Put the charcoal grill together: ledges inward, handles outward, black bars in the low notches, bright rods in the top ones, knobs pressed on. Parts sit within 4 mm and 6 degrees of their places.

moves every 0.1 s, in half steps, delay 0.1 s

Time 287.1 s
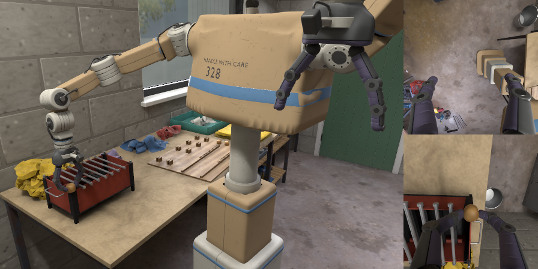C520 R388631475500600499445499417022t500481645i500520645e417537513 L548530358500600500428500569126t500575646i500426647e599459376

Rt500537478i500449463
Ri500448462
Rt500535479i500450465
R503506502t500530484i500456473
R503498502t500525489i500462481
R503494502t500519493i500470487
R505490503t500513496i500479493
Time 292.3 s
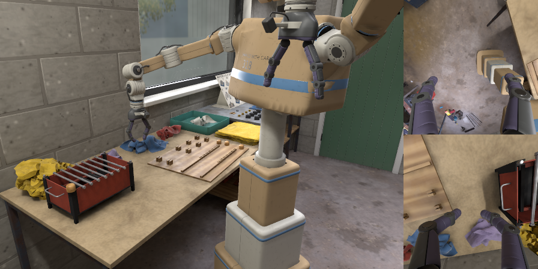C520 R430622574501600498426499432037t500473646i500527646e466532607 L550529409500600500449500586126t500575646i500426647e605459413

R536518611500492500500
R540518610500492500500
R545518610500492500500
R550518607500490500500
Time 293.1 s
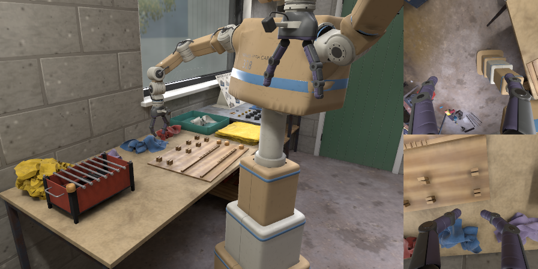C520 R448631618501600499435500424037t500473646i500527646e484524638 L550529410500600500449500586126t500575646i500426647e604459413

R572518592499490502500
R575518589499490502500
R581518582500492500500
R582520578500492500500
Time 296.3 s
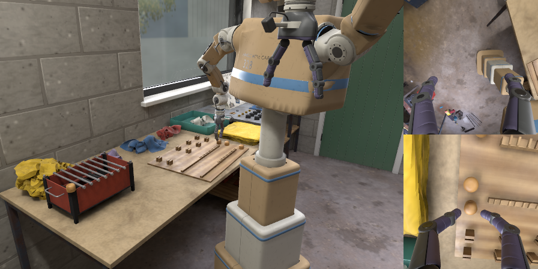C520 R527658672500600500457499410037t500473646i500527646e509543647 L550529410500600500449500586126t500575646i500426647e604459413

R502522499
hold
R502498501
hold
Rt500505500i500495500
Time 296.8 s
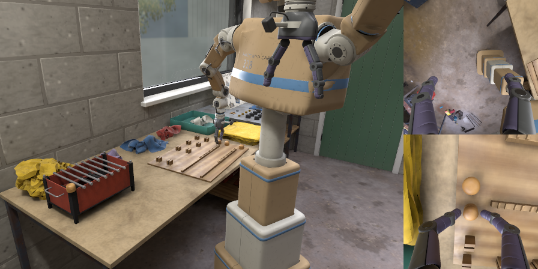C520 R527662672500600500457500410037t500473646i500527646e511546646 L550529410500600500449500586126t500575646i500426647e604459413

R504498499
R504500499t500505500
Rt500504500i500495500
R502500499t500501500i500499500
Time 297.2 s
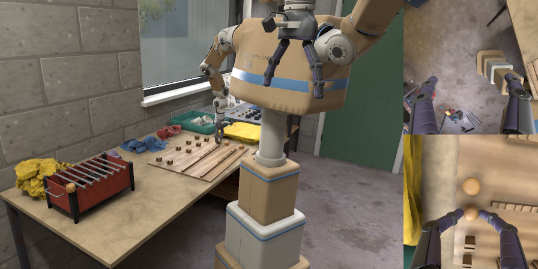C520 R527662672500600500457500410027t500479646i500523647e512546646 L550529410500600500449500586126t500575646i500426647e604459413

Rt500515494i500477491
R502494499t500529485i500458476
R502476499t500537477i500450464
R502458499t500536478i500451465
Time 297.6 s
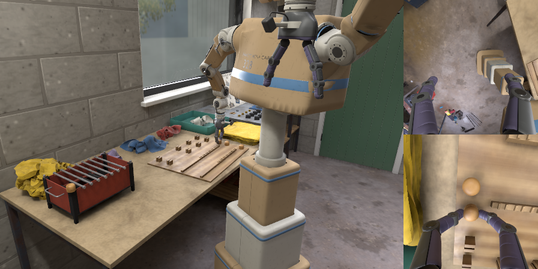C520 R527660672500600500457500410022t500481645i500520646e511545646 L550529410500600500449500586126t500575646i500426647e604459413

R502448501t500536479i500449464
R502452499t500536478i500448462
R502468499
R502486499
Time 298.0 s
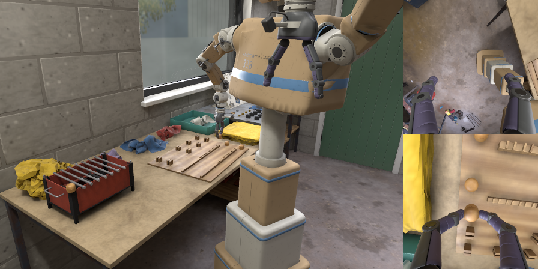C520 R527652672500600500457500410022t500482644i500521646e506537648 L550529410500600500449500586126t500575646i500426647e604459413

hold
hold
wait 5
B502500500
B509501502
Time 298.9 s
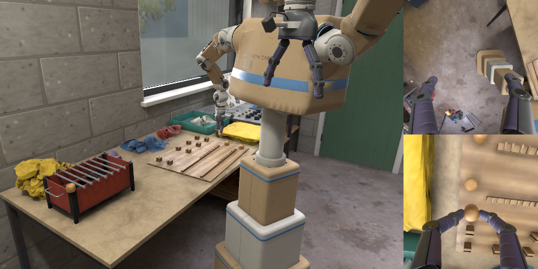C520 R527652672500600500457500410022t500482644i500521646e506537648 L550529410500600500449500586126t500575646i500426647e604459413

R502498499 B519503504
B530504506
B537505507
B542505508
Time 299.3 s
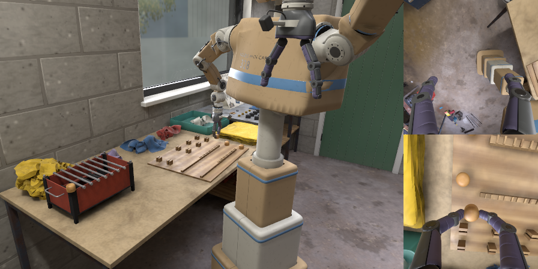C520 R519652666499600500458499409022t500482644i500521646e496537641 L545529404500600500448500585126t500575646i500426647e597459406

B545506509
B544506509
B543506509
B537504507
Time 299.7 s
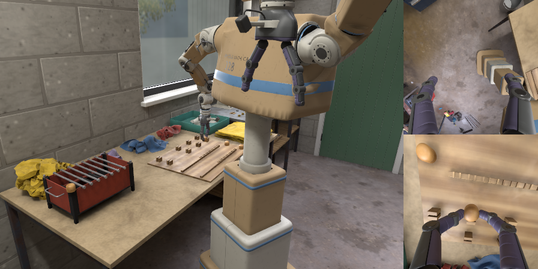C520 R501652653500600500460500408022t500482644i500521646e479537627 L533529392500600500445500584126t500575646i500426647e586459396

B528503506
B518502504
hold
hold
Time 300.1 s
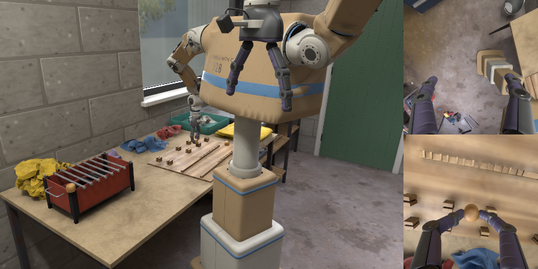C520 R491652645500600500462500408022t500482644i500521646e471537621 L527530384501600500444500583126t500575646i500426647e581459391

hold
hold
hold
hold
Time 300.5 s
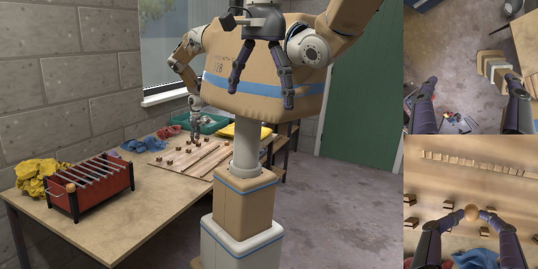C520 R491652646499600500462500408022t500482644i500521646e471537621 L528529385500600500444500583126t500575646i500426647e581459391

hold
hold
hold
R485480495
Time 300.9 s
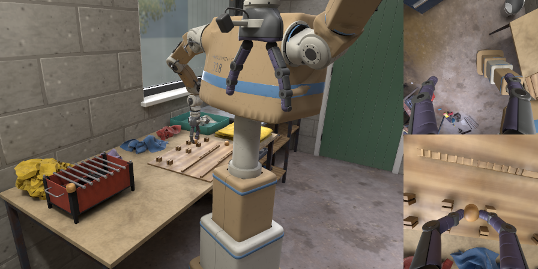C520 R491652646500600500462500408022t500482644i500521646e471537621 L527529385500600500444500583126t500575646i500426647e581459391

R462462487500502500500
R430460477500504500500
R408470467500504500500
R392474462500504500500
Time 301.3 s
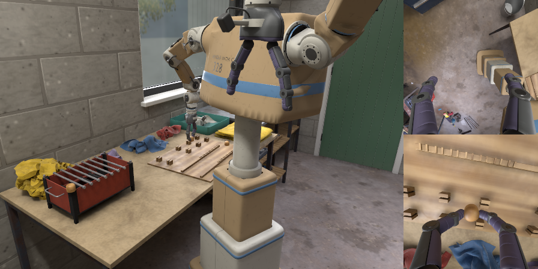C520 R481646643499600500460500408022t500482644i500521646e464525621 L527529385500600500444500583126t500575646i500426647e581459391

R394474459500504500500
R397472454500504500500t500536479i500448461
R401472450498504499500
R402472447498504499500
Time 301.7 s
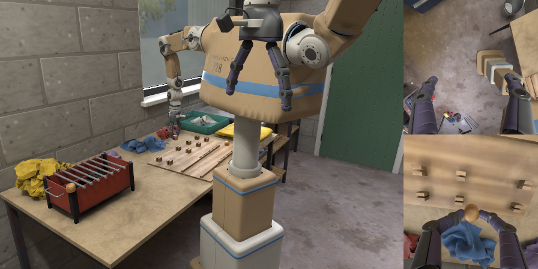C520 R458641634499600500458500409022t500482644i500520646e460515621 L527529385500600500444500583126t500575646i500426647e581459391

R405474443500506500500
R409474438
R409474432500504500500
R414472428501504498500
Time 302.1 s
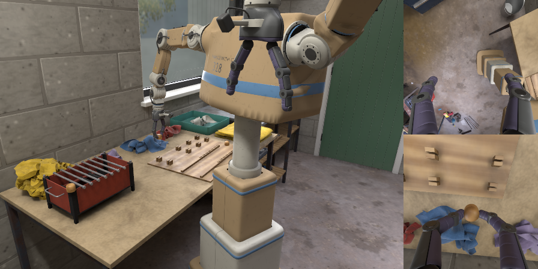C520 R438636621499600500455499411022t500482644i500520646e458513620 L527529385500600500444500583126t500575646i500426647e581459391

R417472426501506498500
R423474422500506500500
R426474417
R431474414502504501500
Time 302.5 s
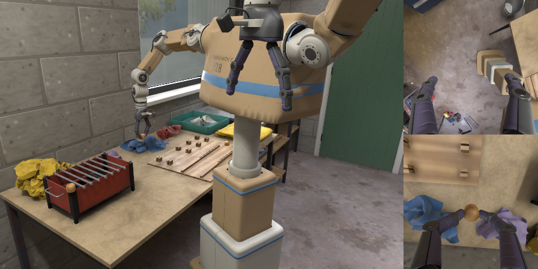C520 R420631606500600499451499413022t500482644i500520646e454519615 L527529385500600500444500583126t500575646i500426647e581459391

R433474410
R438474408500504500500
R443474405500506500500e450530435
R446474402
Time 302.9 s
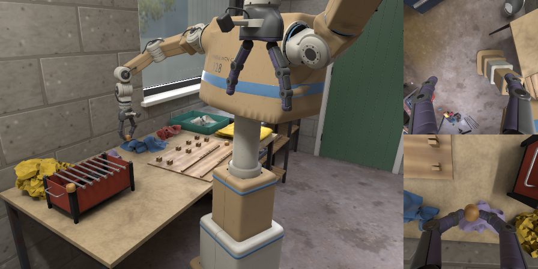C520 R406626587499600499449499414022t500482644i500520646e445527605 L527529385500600500444500583126t500575646i500426647e581459391

R448474396502504501500
R454480396500504500500
R457488400500506500500
R470508425
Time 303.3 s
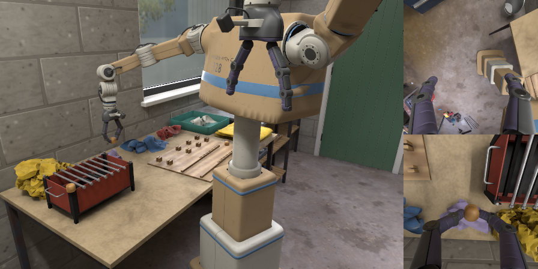C520 R395622566500600499446499416022t500482644i500520646e436531587 L527529385500600500444500583126t500575646i500426647e581459391

R484524453
R496522480
hold
R504498501
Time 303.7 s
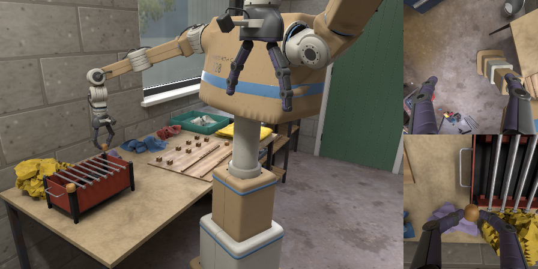C520 R391626557500600500445500416022t500482644i500520646e434533579 L527529385500600500444500583126t500575646i500426647e582459391

hold
hold
hold
hold
